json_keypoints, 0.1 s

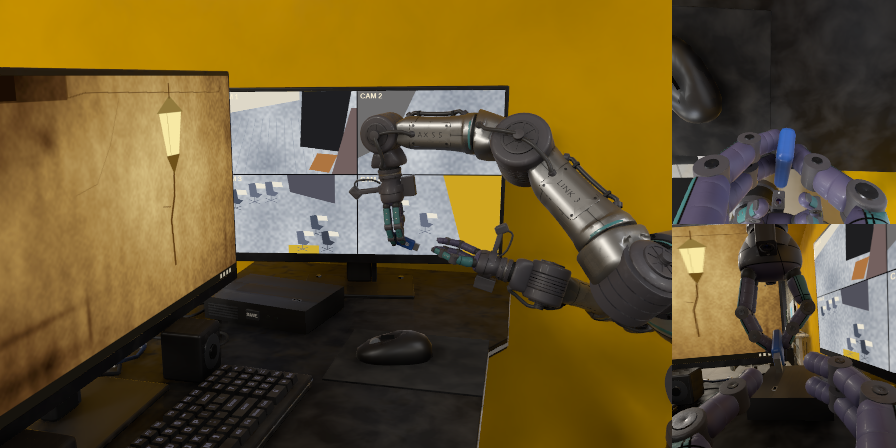R 341 236 144, 72 64 26, 67 -75 0, 22, tips 0 -17 96, 8 16 97, -8 16 96. L 387 286 158, -9 -11 -99, 68 -73 1, 2, tips 0 7 95, 8 -6 97, -8 -6 96. Camera -493 910 413, 85 -49 -21, -50 -87 -1
{"right": {"points": [254.8, 159.0, 113.0, 327.1, 252.0, 144.0, 355.2, 220.6, 144.2], "thumb": [0.0, -17.3, 96.3], "index": [7.6, 15.9, 96.7], "middle": [-7.6, 16.3, 96.4]}, "left": {"points": [398.1, 298.3, 276.7, 394.2, 277.7, 158.1, 379.4, 293.6, 157.8], "thumb": [0.0, 7.1, 94.7], "index": [7.6, -5.7, 96.7], "middle": [-7.6, -6.2, 96.4]}}

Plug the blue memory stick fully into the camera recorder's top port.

{"right": {"points": [245.0, 138.6, 110.5, 317.4, 231.5, 141.7, 345.4, 200.2, 141.8], "thumb": [0.0, -17.3, 96.2], "index": [7.6, 16.0, 96.7], "middle": [-7.6, 16.9, 96.5]}, "left": {"points": [400.3, 311.3, 274.2, 421.9, 311.6, 155.8, 408.7, 326.6, 155.1], "thumb": [0.0, -18.7, 74.5], "index": [7.6, 17.3, 80.8], "middle": [-7.6, 16.8, 81.5]}}
